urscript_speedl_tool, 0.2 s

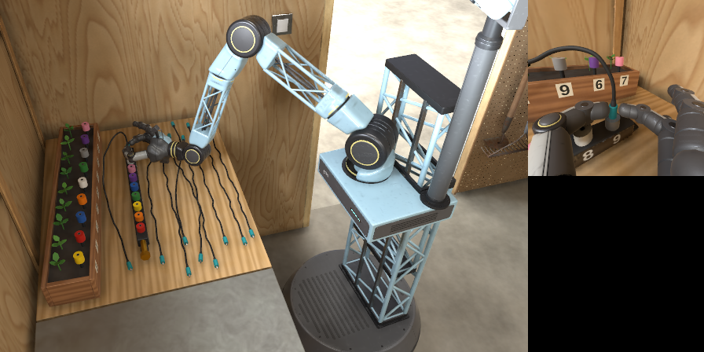R -488 1120 1444, -96 10 26, 26 0 97, 12, tips 0 -22 157, 30 95 176, 0 14 160, -30 95 176. Base. Camera 2073, 1 66 75, 100 -2 0

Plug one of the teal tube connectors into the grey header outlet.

speedl(in_tool([0.000, 0.000, 0.000, 0.00, 0.00, 0.00]), a=5)
rq_move(215)
set_thumb([0.000, -0.008, 0.001])
set_index([0.000, 0.070, -0.041])
set_middle([0.000, 0.013, 0.001])
set_ring([0.000, 0.078, -0.048])
set_base([0.000, 0.000, 0.00])
